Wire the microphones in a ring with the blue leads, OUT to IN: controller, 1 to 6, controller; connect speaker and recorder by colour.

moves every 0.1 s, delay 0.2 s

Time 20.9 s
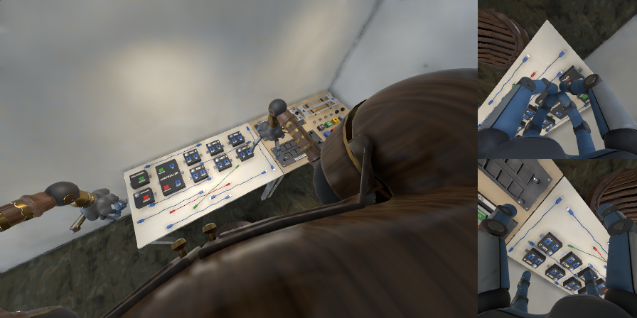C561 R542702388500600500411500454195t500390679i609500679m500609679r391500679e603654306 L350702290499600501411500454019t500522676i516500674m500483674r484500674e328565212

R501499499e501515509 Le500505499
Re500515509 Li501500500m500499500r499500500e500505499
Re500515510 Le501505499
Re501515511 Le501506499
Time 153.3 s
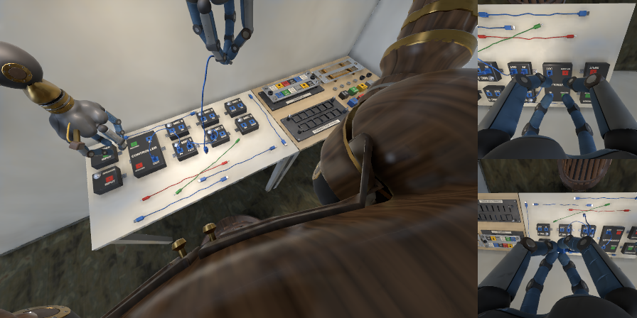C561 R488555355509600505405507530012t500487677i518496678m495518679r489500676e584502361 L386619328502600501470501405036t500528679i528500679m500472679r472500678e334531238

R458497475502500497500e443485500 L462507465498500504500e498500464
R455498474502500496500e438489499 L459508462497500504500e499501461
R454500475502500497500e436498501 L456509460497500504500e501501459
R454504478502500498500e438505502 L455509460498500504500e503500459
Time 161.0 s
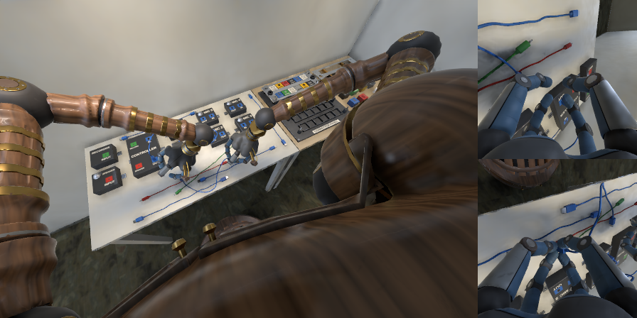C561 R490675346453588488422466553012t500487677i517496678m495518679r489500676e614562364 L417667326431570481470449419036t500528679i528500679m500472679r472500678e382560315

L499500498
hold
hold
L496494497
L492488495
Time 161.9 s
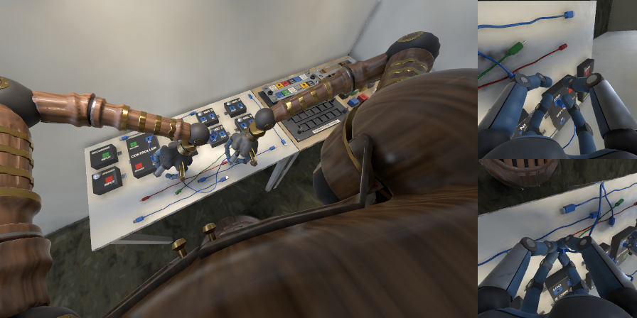C561 R490675345453588488422466553012t500487677i517496678m495518679r489500676e613563363 L413663324432571482469450419036t500528679i528500679m500472679r472500678e377556311

R499497498 L472489486507497484500e450477446
R499493498500500499500 L474493485507497483500e450484439
R499490498 L475494487507498484500
R498486498501499498500 L476495487507498484500
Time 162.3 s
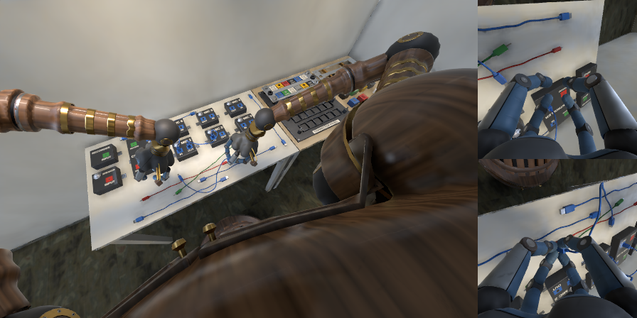C561 R490674345453588488422466553012t500487677i517496678m495518679r489500676e614563364 L402657319448584488463465414036t500528679i528500679m500472679r472500679e357543292

R498479498502499496500 L476496487507497483500
R497474497502498495500 L475496487507497483500
R496472496502498495500e481467509 L475497487506498483500e475501424
R496469496502498494500e479462508 L475497486506498483500e483497427
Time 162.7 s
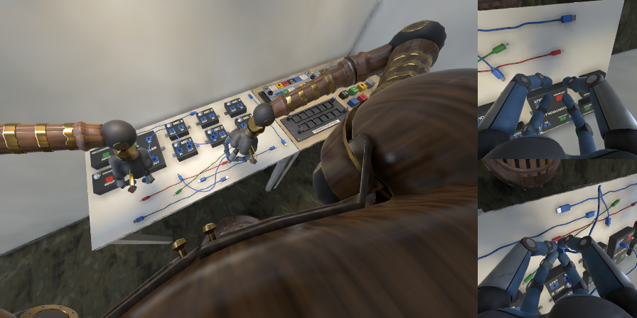C561 R490668345457589489421468551012t500487677i517496678m495518679r489500676e612556365 L393655314471596496460484410036t500528679i528500679m500472679r472500679e339540262

R496466497502498494500e478459506 L475496486507497483500e492488432
R496464497502498494500e477457503 L475496486507497482500e498482437
R493461496502497493500e479467503 L473497485507497479500e500494435
R489458495502497492500e480480505 L471497485507496477500
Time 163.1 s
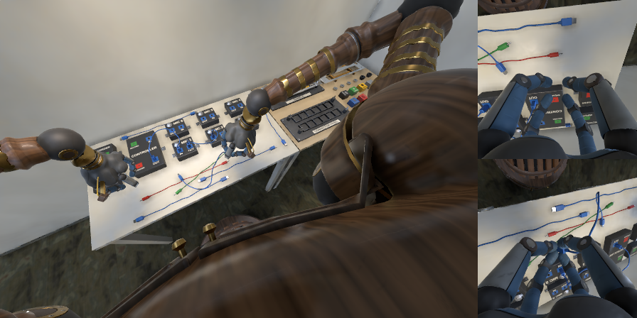C561 R489654345465593491417473548012t500487677i517496678m495518679r489500676e604540368 L383654309496600505461503408036t500528679i528500679m500472679r472500679e332537229

R482457494503497492500e475492510 L477502489508496475500
R476456493503496491500e466498515 L488509494510498474500
R471457492503496491500e456499518 L503517501510499475500
R468458492503496491500e449503520 L517521508510499477500t500502500i501500500m500498500r498500500
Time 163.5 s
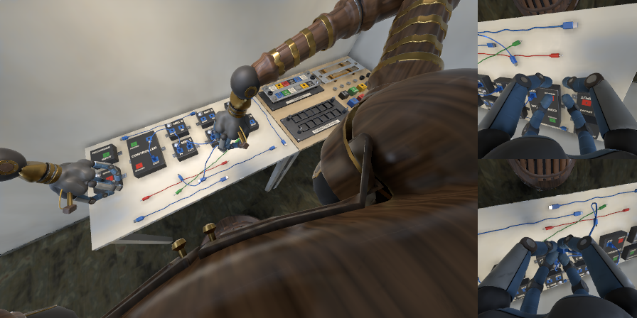C561 R484636343476597494412481544012t500487677i517496678m495518679r489500676e594529370 L372653304529594517471525408036t500528679i528500679m500472679r472500679e331543200

R468459493502496491500e446499517 L521519510508500483500t500504500i504500500m500496500r496500500
R468459492502497492500e444500514 L518514507506500489500
R468460492503497492500e442497510 L511507503503500494500
R467463492503497492500e440503509 L505502500
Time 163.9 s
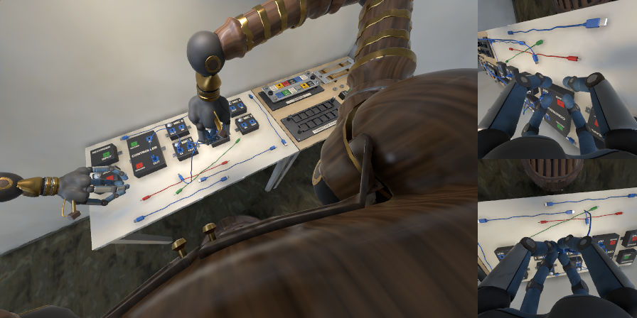C561 R471617340490599497408492537012t500487677i517496678m495518679r489500676e575527377 L378661307558576530484546413039t500530679i529500679m500471679r471500678e334573187

R464467493503498493500e441501505
R463471494502499494500e445491498
R464473495502499495500e449482491
R464473495503498495500
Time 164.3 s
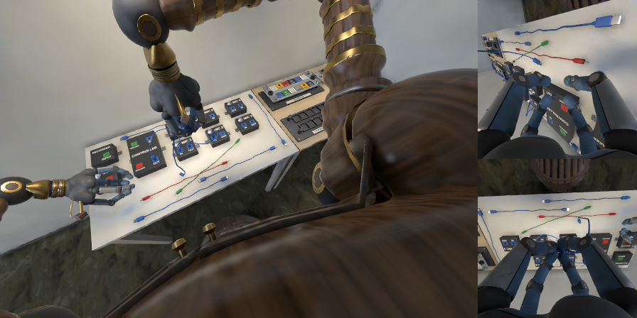C561 R457601336502600501406502533012t500487677i517496678m495518679r489500676e549526380 L381663308562572532487549414043t500532679i532500679m500469679r468500679e335579186

R465474495503499496500
R465475495503499496500
R469479496503499496500
R474485497502499497500e467493487
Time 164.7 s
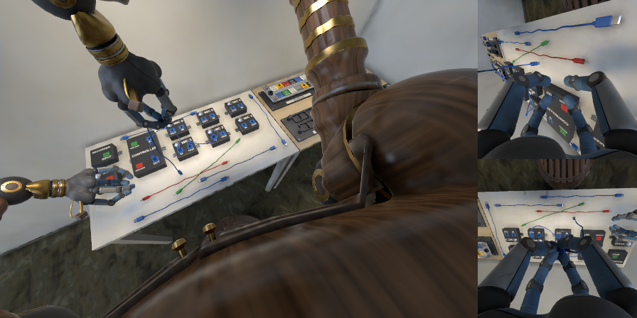C561 R442590335510599504405508532012t500487677i517496678m495518679r489500676e528519376 L381663308562572532487549414043t500532679i532500679m500469679r468500679e335579186

R481493500e477497491
R487499501
R491502502
R493503501
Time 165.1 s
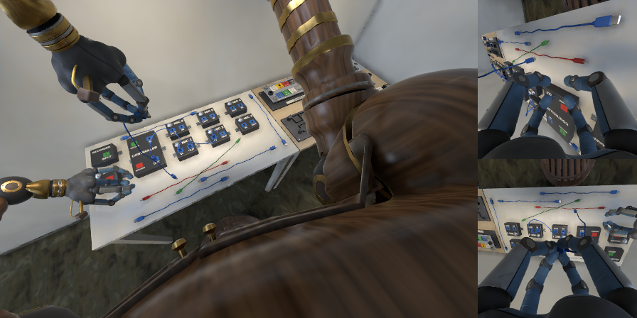C561 R428582334516599507406513531012t500487677i517496678m495518679r489500676e514515370 L381663308562572532487549414044t500532679i532500679m500469679r468500679e335579187

R496502500 L501500500
R499501500 L502500500
R501502500 L506501502
R503504500 L510503504
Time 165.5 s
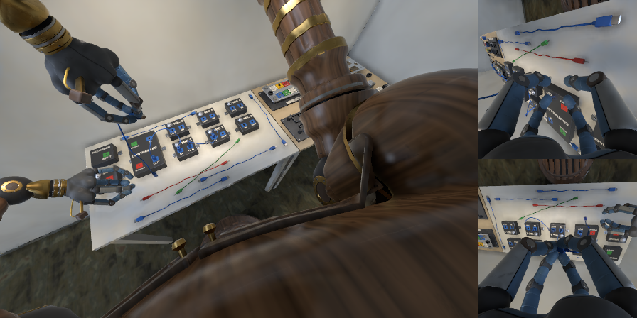C561 R424584334515599507406512531012t500487677i517496678m495518679r489500676e510517369 L381663308562572532487549414043t500532679i532500679m500469679r468500679e335579187

R504508501 L514505506
R505511501 L516505507
R505513501 L517506508
R505514501e499506502 L517506507
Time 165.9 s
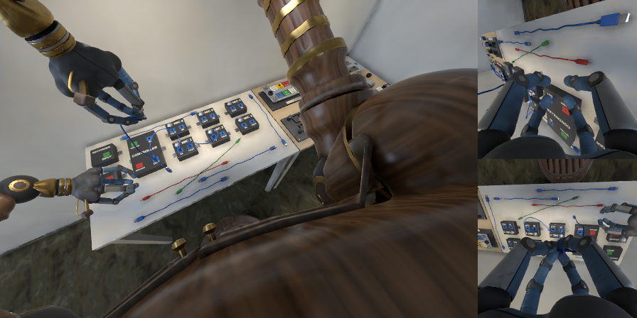C561 R424586335515599507406512531012t500487677i517496678m495518679r489500676e510518370 L384665310562572532487549414044t500532679i532500679m500469679r468500679e334580189

R504513501 L514504505
R504510500 L509502503e498500508
R503506499 L505501502
R503503500 L503500501
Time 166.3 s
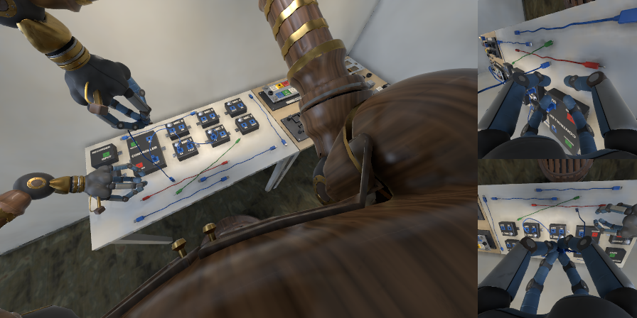C561 R426592335515599507406512531012t500487677i517496678m495518679r489500676e511520371 L391667313562572532487549414044t500532679i532500679m500469679r468500679e334582193

R502501500
hold
hold
hold
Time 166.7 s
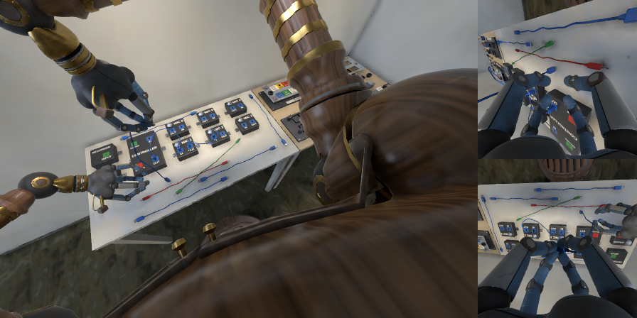C561 R426594335515599507406512531012t500487677i517496678m495518679r489500676e512521372 L392668314562572532487549414044t500532679i532500679m500469679r468500679e333582194

R502500499
hold
L503499500
hold
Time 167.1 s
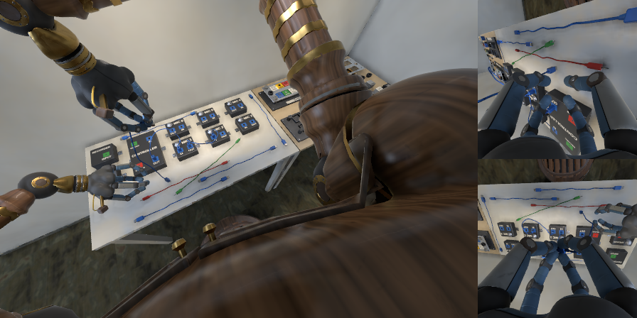C561 R426594335515599507406512531012t500487677i517496678m495518679r489500676e512521372 L392668314562572532487549414044t500532679i532500679m500469679r468500679e333582194

hold
L501499500
hold
R502499500
R504499500 L503500499500499501500
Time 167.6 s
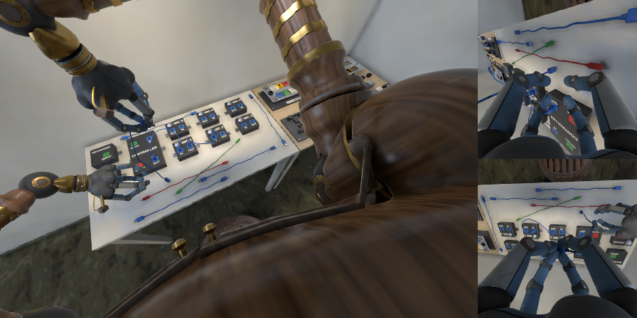C561 R426594335515599507406512531012t500487677i517496678m495518679r489500676e512521372 L392668314562572532487549414044t500532679i532500679m500469679r468500679e333582194

R508499501 L504502498498498503500
R512499502 L506505497497497505500
R515500504 L508506498497497507500
R517500504 L508506498496497507500
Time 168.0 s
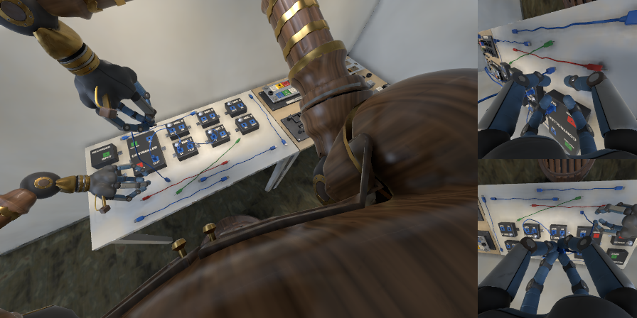C561 R428594336515599507406512531012t500487677i517496678m495518679r489500676e513521373 L393669314559574532488547413044t500532679i532500679m500469679r468500679e333580195

R516500504e511499503 L507507497496496507500
R515500504e510497502 L507506497496496507500e495477521
R512500502 L506505497497497506500e496480519
R509500501 L505502498498498504500
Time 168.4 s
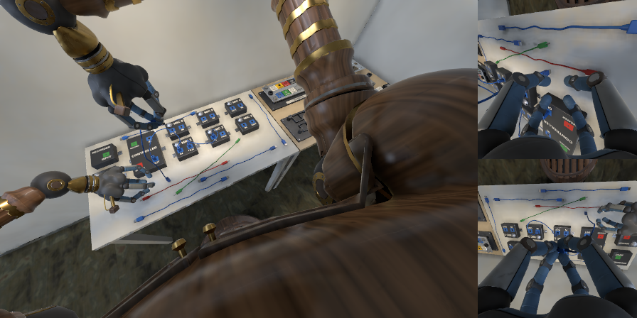C561 R434595338515599507406512531012t500487677i517496678m495518679r489500676e519521374 L395673312549582530488541409044t500532679i532500679m500469679r468500679e330571201

R505499501 L503501499
hold
hold
hold
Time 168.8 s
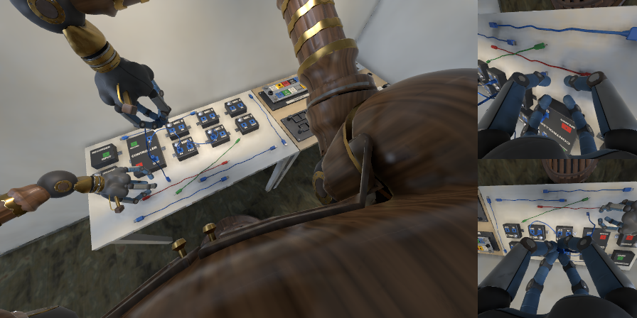C561 R437595339515599507406512531012t500487677i517496678m495518679r489500676e522520375 L397674312544585529488538408044t500532679i532500679m500469679r468500679e329565207

hold
hold
hold
R503499500
R504499500
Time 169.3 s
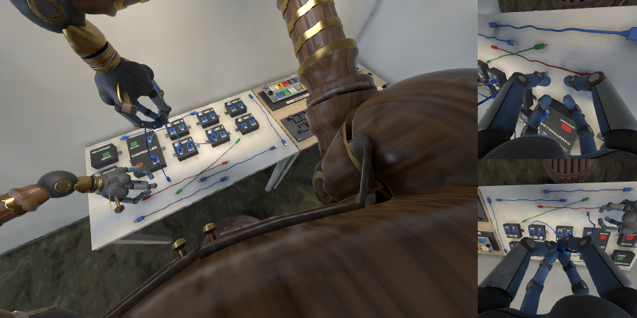C561 R437595339515599507406512531012t500487677i517496678m495518679r489500676e522520375 L397674312545585529488538408044t500532679i532500679m500469679r468500679e329565207

hold
hold
hold
L505501501500499501500
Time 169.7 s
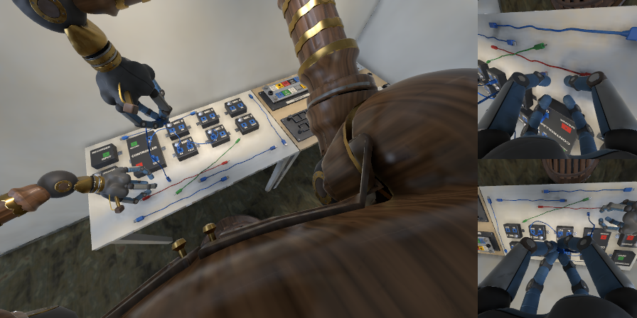C561 R438595339515599507406512531012t500487677i517496678m495518679r489500676e523520375 L397674312545585529488538408044t500532679i532500679m500469679r468500679e329565207

L510504503500499502500
L515507505501498503500
R502500500 L518509506501498503500
L518509506501498503500e499508518
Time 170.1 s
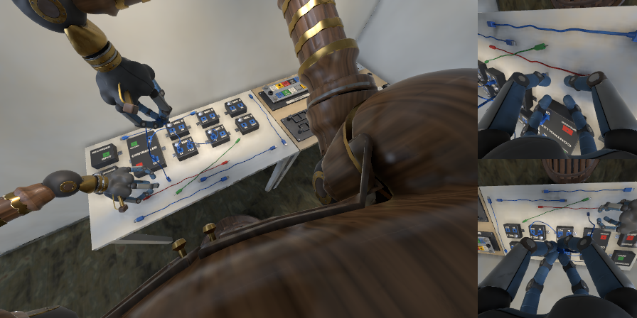C561 R438595339515599507406512531012t500487677i517496678m495518679r489500676e523520375 L399675313543585530489538408044t500532679i532500679m500469679r468500679e329565209

L517507506
L514505506500499501500
L511503505500499501500
L508502504
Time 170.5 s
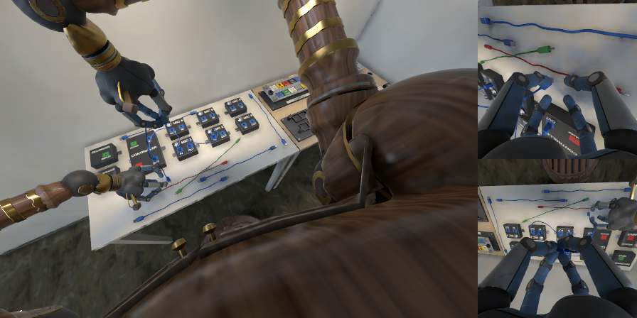C561 R438594339515599507406512531012t500487677i517496678m495518679r489500676e523520375 L406679316539586532490538408044t500532679i532500679m500469679r468500679e329568216

L508502504
L508502504
L508501504
L506501503
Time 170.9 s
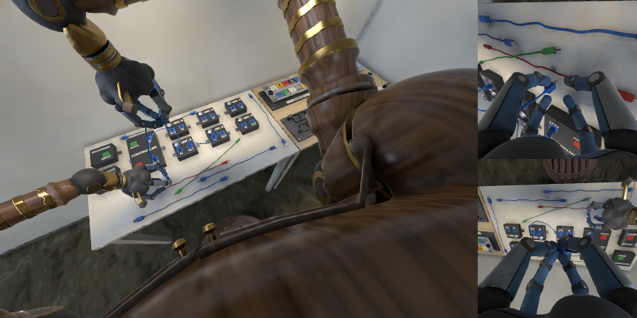C561 R438594339515599507406512531012t500487677i517496678m495518679r489500676e523520375 L409680318538587532490538408044t500532679i532500679m500469679r468500679e329572219

hold
L502499500
Lt500496500i497500500m500503500r502500500
Lt500491500i492500500m500508500r508500500
Lt500487500i488500500m500512500r511500500
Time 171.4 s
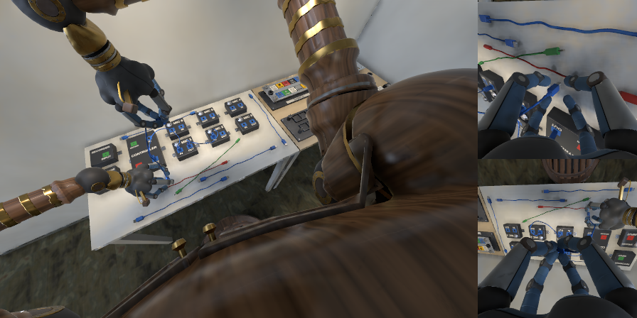C561 R437594339515599507406512531012t500487677i517496678m495518679r489500676e523520375 L411681319538587532490538408044t500532679i532500679m500469679r468500679e329574221

L501500500t500488500i488500500m500512500r512500500
Lt500494500i494500500m500506500r507500500
Lt500496499i500500499m501500499r505500500
Li495499498m501505498r502500499
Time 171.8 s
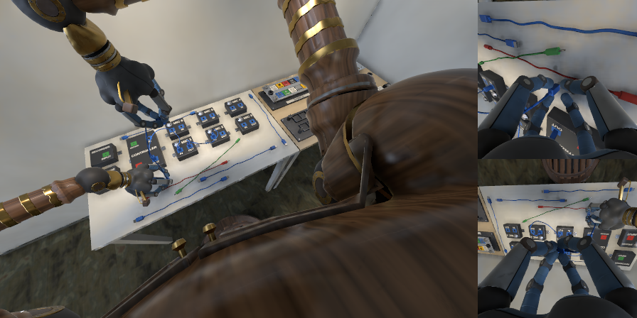C561 R437594339515599507406512531012t500487677i517496678m495518679r489500676e523520375 L411681319538587532490538408025t500521679i524500679m500476679r476500679e329574221

Lt500495497i490499495m501510495r506500496
Lt500495497i489499495m501511495r506500496
hold
Lm503508496
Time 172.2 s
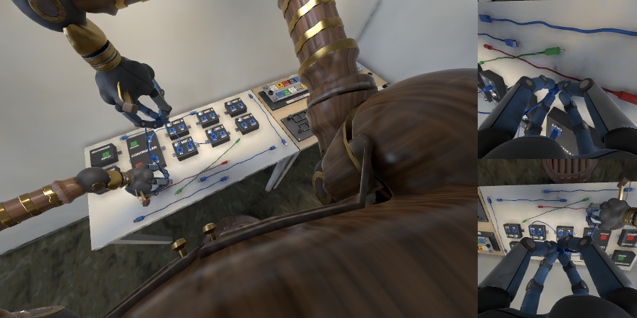C561 R437594339515599507406512531012t500487677i517496678m495518679r489500676e523520375 L411681320538587532490538408016t500515678i521502679m498479679r483500678e329574221

Lt500499500i494497498m503506498r499500501
Lm504506498
hold
Lm504508496r501500499
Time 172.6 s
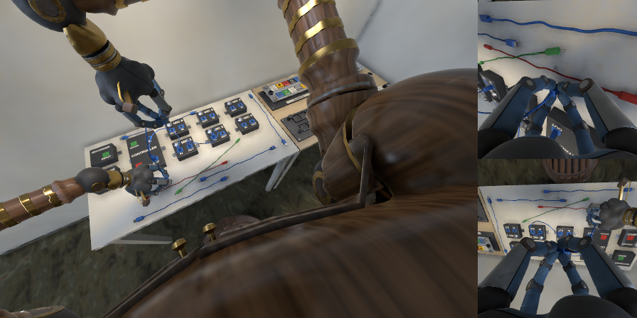C561 R437594339515599507406512531012t500487677i517496678m495518679r489500676e523520375 L411681320538587532490538408014t500514677i520502679m497480679r486500676e329574221

Lt500498499i492498496
Lm504509496r502500499
hold
Li492497496
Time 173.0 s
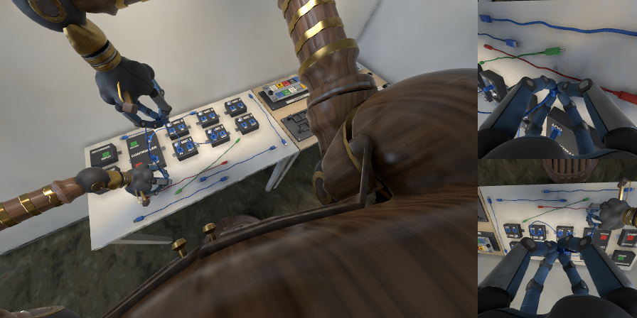C561 R437594339515599507406512531012t500487677i517496678m495518679r489500676e523520375 L411681320538587532490538408014t500514678i520502679m497480679r486500676e329574221

hold
L501499499
L501495499
L502491500t500499499i493497496m504507496
L502488500i494497497m504506497r499500500
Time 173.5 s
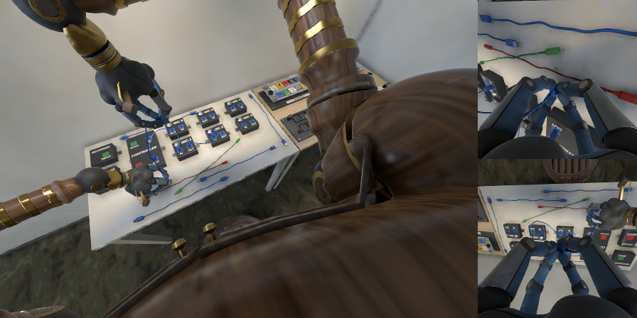C561 R437594339515599507406512531012t500487677i517496678m495518679r489500676e523520375 L411680319538587532490538408013t500514678i519502679m497481679r486500676e329574221

L502488499e499487503
L502492499e499491502
Lt500499500
hold
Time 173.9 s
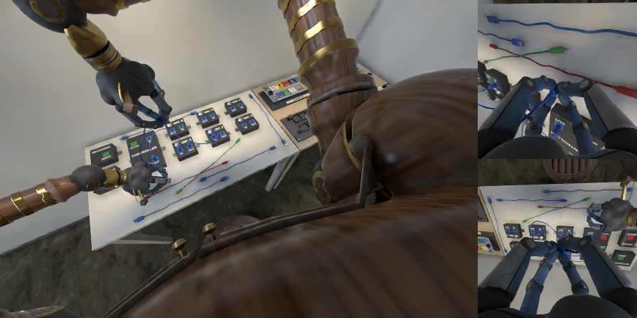C561 R437595339515599507406512531012t500487677i517496678m495518679r489500676e523521375 L411677319538587532490538408014t500514677i520502679m497481679r485500676e329571221

hold
hold
R510503500500500501500 L503497498500501500500m505506497
R520508501499500503500 L505494497
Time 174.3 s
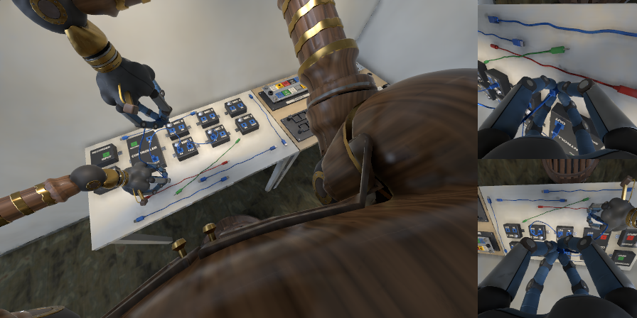C561 R437595339515599507406512531012t500487677i517496678m495518679r489500676e523521375 L411676319538587532490538408014t500514678i520502679m497481679r485500676e329570221

R533516503497500506500 L509491495500502500500
R543522504495500509500e559520514 L512489494500504500500
R550525505495500510500e570524512 L514487493499505500500i494496497
R552526505495500510500e576531508 L515486492499504500500
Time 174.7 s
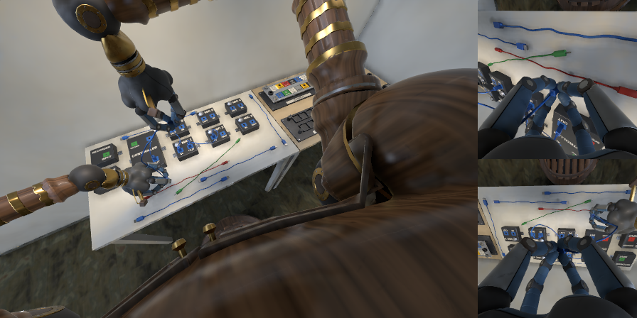C561 R448600340509600505405507531012t500487677i517496678m495518679r489500676e534524379 L414674318539587531488538408014t500514678i520502679m498481679r485500676e329569221

R552528506495500509500e578536502 L517487494500503500500
R550530508495501509500e579538494 L521490496500503500500
R547530510496501509500e579541487 L526493500501502500500
R545531512497502509500e576542479 L530496503
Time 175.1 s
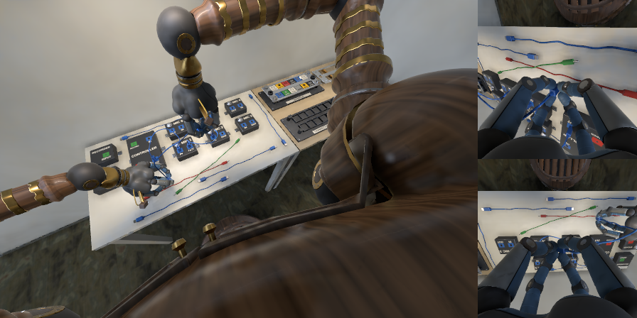C561 R466611342495600498405496530012t500487677i517496678m495518679r489500676e566536381 L418669315541587528483538409014t500514678i520502679m498481679r485500676e328565222

R543531513497502509500e574541471 L532497504501500500500
R543530513497502509500e573541462 L533497505
R542530513498503509500 L533497505501500501500
R541530513498503508500e561526451 L533497505502500501500
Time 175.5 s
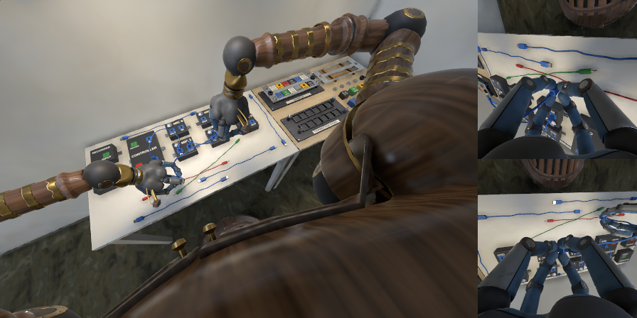C561 R487627348479597492408482534012t500487677i517496678m495518679r489500676e601554372 L432667317541586529482539410014t500514678i520502679m498480679r485500676e329571230

R542530513497503508500e555511447 L533497506502499500500
R544532514497503509500e550518441 L535498506501499500500
R544530516498504509500e544526439 L538499509501498500500
R545526520499505507500 L543498514501496501500
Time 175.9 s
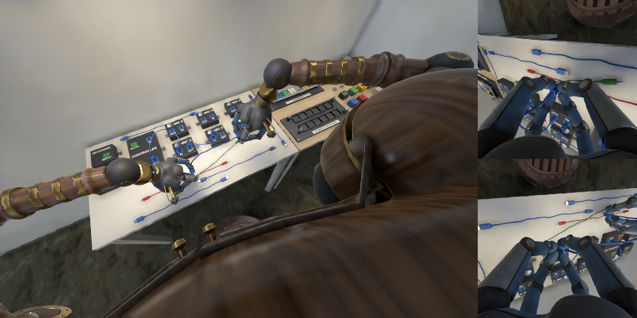C561 R503639354467594490412473538012t500487677i517496678m495518679r489500676e630567350 L445666319540586531482540410014t500514678i520502679m498480679r485500676e332582242

R545524522499506506500 L546500518500495501500
R544522524499508506500 L549501522500494500500i493496497e536531555
R544521524499508505500 L550501523500493499500m505507497r501500500e541529553
R544520523498508505500 L550501523501493500500t500498498i492496496m505508496e545527551
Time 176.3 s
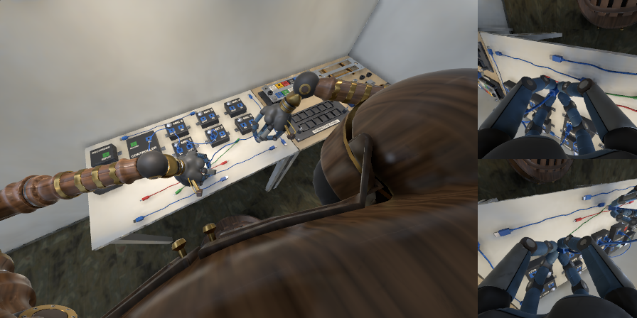C561 R524652364453588490420462547012t500487677i517496678m495518679r489500676e647578323 L466665327537587533487540409014t500514678i520502679m498480679r485500676e341595262

R542519524498508506500e507513470 L549501523501493500500t500497498i491496496r502500499e547524547
R540520524498508506500e506493484 L549501524501492499500e549521543
R532519524498510506500e504484496 L542502528501490499500t500498499e546519535
R519517526498513506500e501496500 L531503534501487498500e541517526
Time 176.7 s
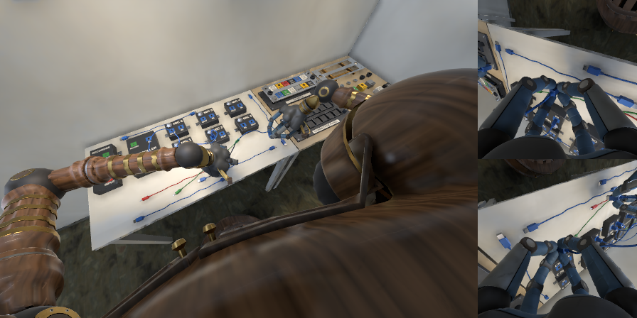C561 R541661374445583493429457556012t500487677i517496678m495518679r489500676e652586305 L485666337534587536495540408013t500514677i520502679m498481679r486500676e361607285

R503515527497516507500e497514502 L519505541502483497500e534517517
R489513527496518509500e493525505 L509507548503480496500e529518510
R481513527495519510500e491529507 L504508551503479495500i491495496e526518506
R478513527494518510500 L501508551504479495500e526517505
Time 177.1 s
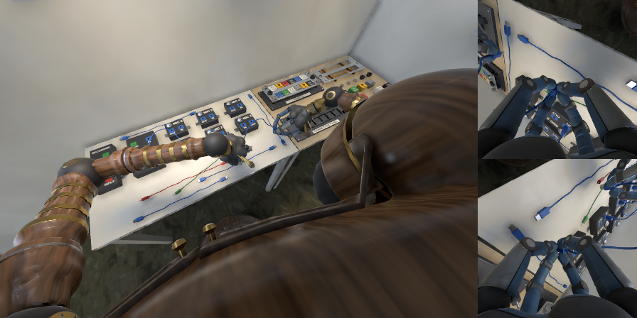C561 R548669388434575502449453572012t500487677i517496678m495518679r489500676e652585304 L500668355527586544518540410013t500513677i520502679m498481679r486500676e379614298

R479512523495515509500 L500509545504482495500e523514504
R482512517497511507500 L499509536504487496500t500499500i491495495e517510503
R485510510498507504500 L497508526503492498500
R488507504 L496506516502497499500
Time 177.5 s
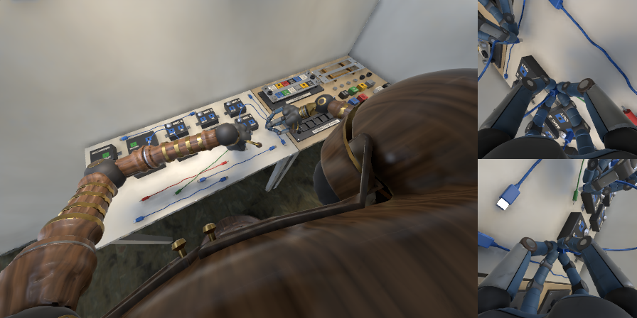C561 R540676400426566513475455586012t500487677i517496678m495518679r489500676e648597307 L501673376519583553546540421013t500513677i520502679m498480679r486500676e390621300

R493504501 L496505508
R496501499
R498499499 L498500500
hold
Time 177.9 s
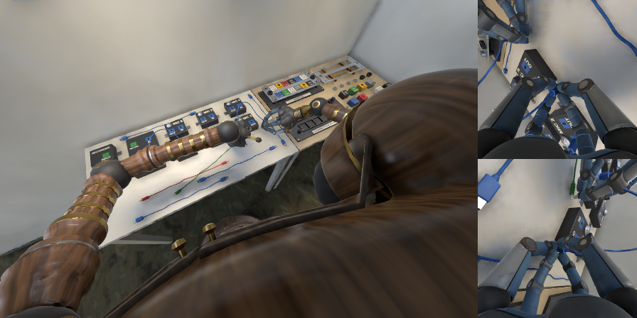C561 R536679402425564515479456587012t500487677i517496678m495518679r489500676e645601309 L501676383518581555550541424013t500513678i519502679m498480679r486500676e393623301

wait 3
R499499498
R498498498 L498499498
R497498498
hold
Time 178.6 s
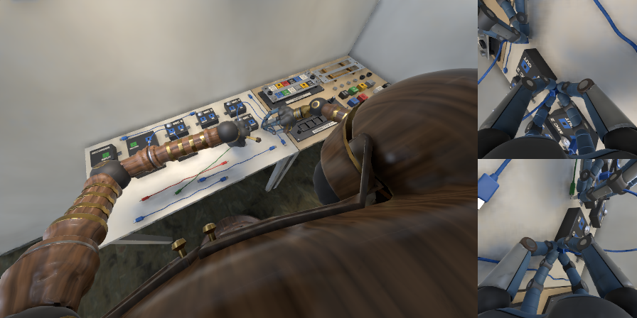C561 R536679402425564515479455587012t500487677i517496678m495518679r489500676e645602309 L500676383518581556550541424013t500513678i519502679m498480679r486500676e393623301

hold
hold
R498502499499501501500i493504497m505493497r501500500
R495506500498501501500t500499500i494504497m505494497r500500501 Lr500501500
